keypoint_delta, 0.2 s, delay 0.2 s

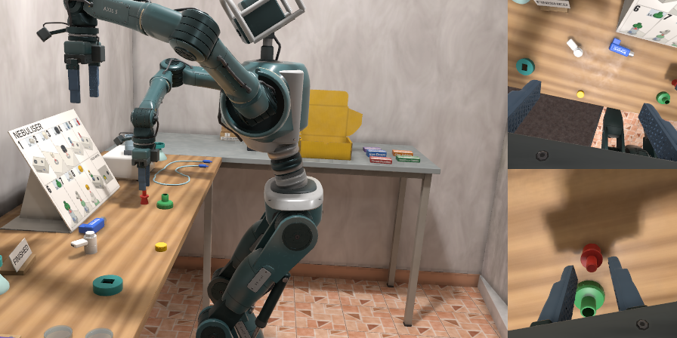R -321 460 1525, 0 100 0, 4 0 100, 36. L -385 147 1190, 0 100 0, 4 0 100, 110. Base. Camera 522, 1 25 97, 100 -4 0

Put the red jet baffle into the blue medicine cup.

R501512499500500501500500501 L500500500 B500500500
